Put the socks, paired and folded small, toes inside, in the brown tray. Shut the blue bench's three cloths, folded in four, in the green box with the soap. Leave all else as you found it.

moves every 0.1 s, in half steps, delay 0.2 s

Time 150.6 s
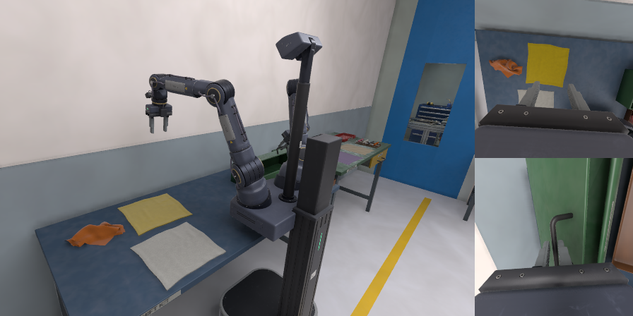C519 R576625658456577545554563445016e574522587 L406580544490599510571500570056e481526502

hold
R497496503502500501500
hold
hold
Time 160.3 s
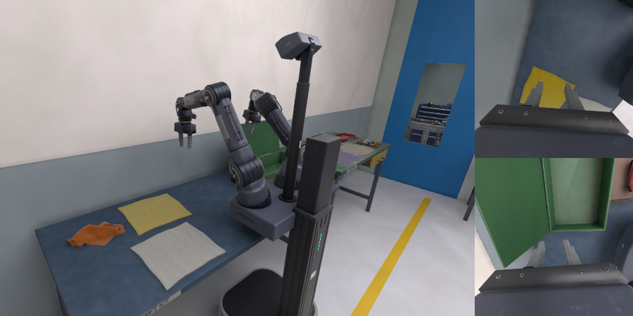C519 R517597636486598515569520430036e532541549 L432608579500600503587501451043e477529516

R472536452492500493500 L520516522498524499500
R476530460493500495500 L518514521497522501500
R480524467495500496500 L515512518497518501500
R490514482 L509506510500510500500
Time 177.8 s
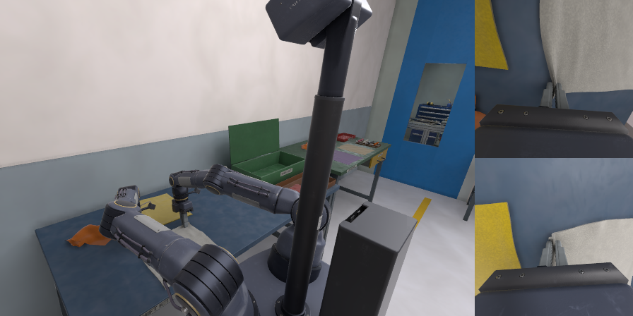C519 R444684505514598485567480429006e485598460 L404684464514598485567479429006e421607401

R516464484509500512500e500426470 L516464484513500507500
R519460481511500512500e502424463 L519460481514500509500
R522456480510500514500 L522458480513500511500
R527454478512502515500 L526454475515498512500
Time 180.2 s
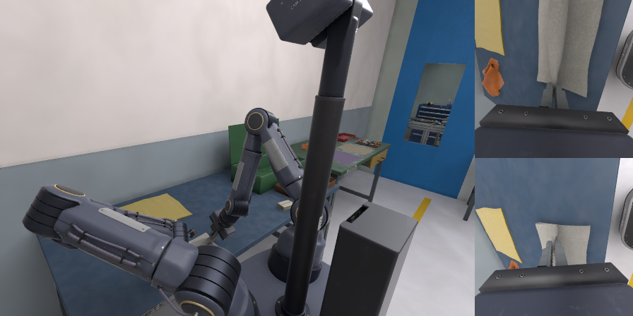C519 R479672471459584535555554436005e519547467 L440672429467584543560554441005e409578363

R519526481509500505500 L515516488
R513518488
R506508494 L503500499
hold
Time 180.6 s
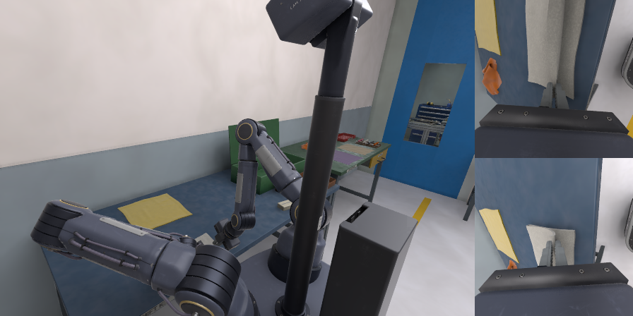C519 R483677467456580541553559439005e511558471 L443677426463581546557559443005e407588367

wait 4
R502500501
hold
hold
hold
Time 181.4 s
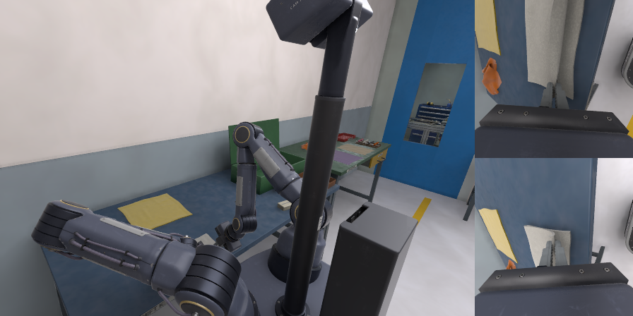C519 R484679466456580541553560440005e510560472 L444677426463580546557559443005e407589368

hold
R501502498496500494500 L503504497495500496500
R501506498491500490500 L504508495490500492500
R503506499489500488500 L503510497489500490500
R504506499488500487500 L503510497487500489500
R503504499488500487500 L506512496487500489500
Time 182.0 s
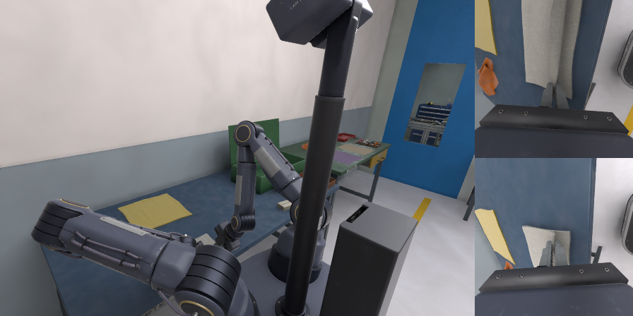C519 R484680466459582539555557438005e511559471 L444678425465583543558556441005e407587368

R503504499488500487500 L506510496489500490500
L503506497494500494500
R501500496497500497507 L501500498496500499507
R503498497 L503498497
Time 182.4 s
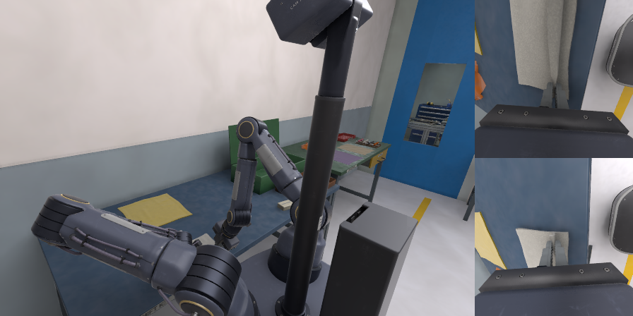C519 R484681466467589531559546434005e513554469 L444681425471589536562546436005e408585367

R506498496500500500515 L506496496500500500515
R508496494 L508496494
R509496493 L509496493
R511496487497500497500 L512498489497500497500
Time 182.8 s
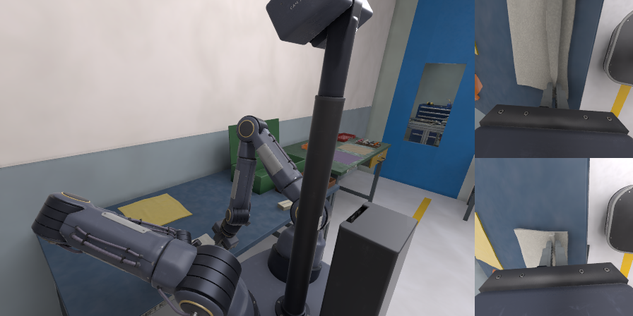C519 R484681466468590530560544433005e513554468 L445681424472590534563544436005e408584368

R517498483492500493500 L519498483492500493500
R520498479490498492500 L522498480490500492500
R522498480490498492500 L522496480490500492500
R522498480491500490500 L520496479491500490500
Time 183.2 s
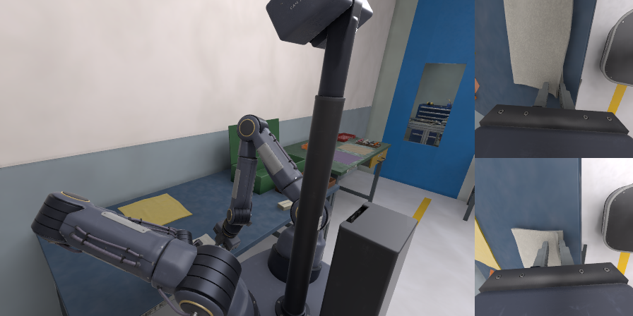C519 R487681463470591528561541432020e513552467 L447681422474591532564541435020e408583368

R519494481491500490504 L517494481491500490504
R513484488491500490500 L511484487491502490500
R508470496489500488507 L506470496489502490507e510460482
R503462499489498488500 L503462499487500489500
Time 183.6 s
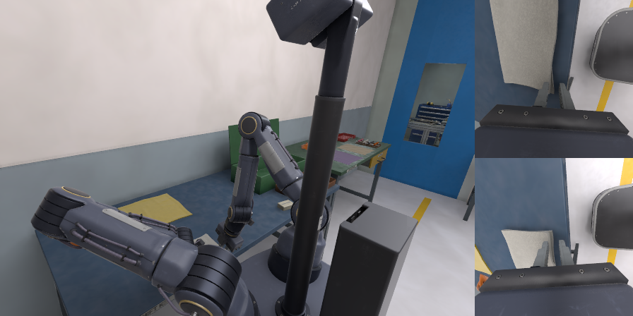C519 R491680459476595521564532430020e514549465 L451680418480595526566532432020e409580367

R501460496487498489506 L503460499488500487503
R501462498487500489500e470466367 L503460499489500488500
R498462499489500490500e467480365 L500462500491500490500
R500474500e477494414 L503476499494500494500
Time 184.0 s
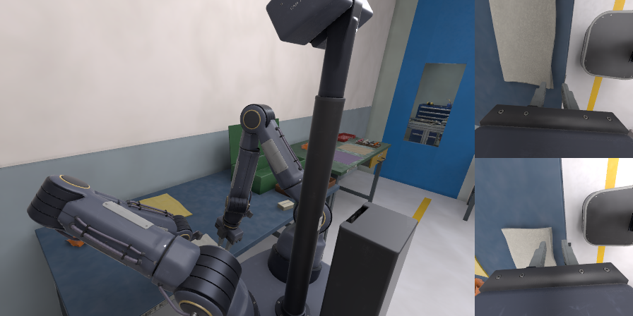C519 R492674459483598513567521428031e514539448 L451673417488598518568521429030e412571364

Re491500465
hold
hold
R498498506500490500500 L491490497498500499500
